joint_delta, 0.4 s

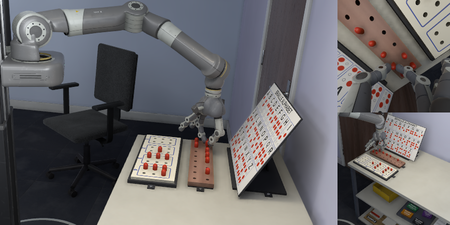R joints -17 79 -62 74 48 79 171, 699 -184 877, 0 0 -100, -44 90 0, 10, tips 0 -18 176, 30 121 160, 0 15 178, -30 122 160. Torso joints 858. Camera 199 -1419 1426, 25 91 -32, 97 -24 7

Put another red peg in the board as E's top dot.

R473454492577489496467490t500512496i500487509m500482493r500488509
